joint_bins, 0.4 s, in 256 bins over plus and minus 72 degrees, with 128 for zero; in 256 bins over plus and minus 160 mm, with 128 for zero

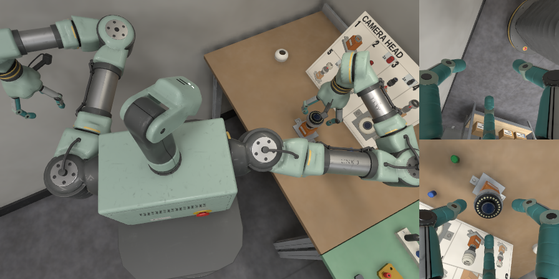R joints 112 110 -96 129 -136 133 131, 217 -510 976, 0 0 -100, 94 34 0, 79, tips 0 -47 146, 41 24 146, -41 23 146. L joints 98 -23 68 129 21 132 96, 321 360 1079, 1 0 -100, -27 -96 -1, 81, tips 0 49 146, 42 -24 146, -42 -24 146. Torso joints 353. Base. Camera -168 -63 1781, 39 -6 -92, -15 -99 0

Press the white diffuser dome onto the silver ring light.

128 108 120 111 136 114 137 142 128 128 128 128 128 128 128 128 128 128 128 128 128 128 128 128 147 128 128 128 128 128 128 128 128 128 128 128 128 128
